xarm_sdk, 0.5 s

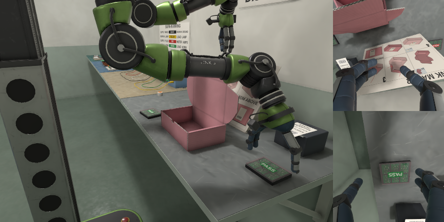R 476 -424 80, 10 0 -99, -5 100 0, 115, tips 0 -67 145, 12 66 146, -12 66 146. L 640 8 330, 5 -2 -100, 35 94 0, 49, tips 0 34 145, 12 -33 147, -12 -33 147. Base. Camera 4 -766 403, 39 85 -35, 91 -42 -2
right.set_servo_cartesian([475.6, -424.3, 80.5, -179.9, 5.8, -177.1])
right.set_gripper_position(777)
right.move_thumb(0.0, -66.6, 145.4)
right.move_index(11.5, 65.9, 146.5)
right.move_middle(-11.5, 65.9, 146.5)
left.set_servo_cartesian([640.3, 8.3, 330.4, 180.0, 2.8, 159.7])
left.set_gripper_position(332)
left.move_thumb(0.0, 33.7, 145.3)
left.move_index(11.5, -32.8, 146.6)
left.move_middle(-11.5, -32.8, 146.6)
base.move(0.0, 0.0, 0.0)

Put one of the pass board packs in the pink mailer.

right.set_servo_cartesian([499.9, -402.9, 40.2, -180.3, 6.0, -178.2])
right.set_gripper_position(779)
right.move_thumb(0.0, -66.8, 145.3)
right.move_index(11.5, 66.3, 147.0)
right.move_middle(-11.5, 66.3, 147.0)
left.set_servo_cartesian([620.8, 132.7, 266.4, 179.4, 2.3, 159.4])
left.set_gripper_position(335)
left.move_thumb(0.0, 33.9, 145.4)
left.move_index(11.5, -32.5, 146.6)
left.move_middle(-11.5, -32.5, 146.6)
base.move(0.0, 0.1, 0.0)
